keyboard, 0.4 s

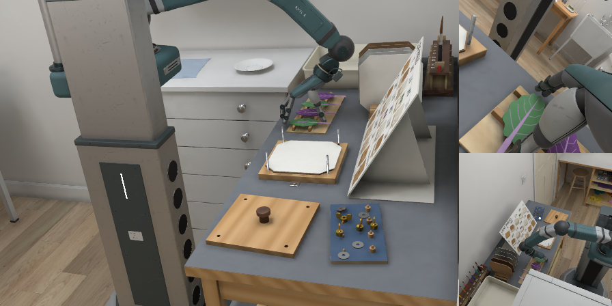R 143 684 1572, -4 99 -12, -98 -2 20, 96, tips 15 -12 123, 21 104 125, 4 106 125. Base. Camera 711, -5 44 90, 99 12 0

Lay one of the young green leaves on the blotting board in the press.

> x5 thumb 0 4 1 index 0 -7 0 middle 0 -7 0
